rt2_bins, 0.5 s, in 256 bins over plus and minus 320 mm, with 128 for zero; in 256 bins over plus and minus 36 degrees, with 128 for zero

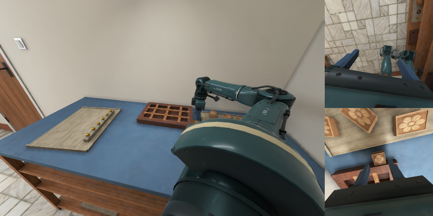R 213 -685 77, -1 0 -100, -36 93 1, 53. L 300 280 149, 1 1 -100, 0 -100 -1, 110. Base. Head -57 30. Camera 78 -76 468, 47 -73 -50, -84 -54 0

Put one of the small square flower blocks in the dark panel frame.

0 128 128 124 128 128 127 132 128 128 128 128 128 128 0 128 128 128 128 128
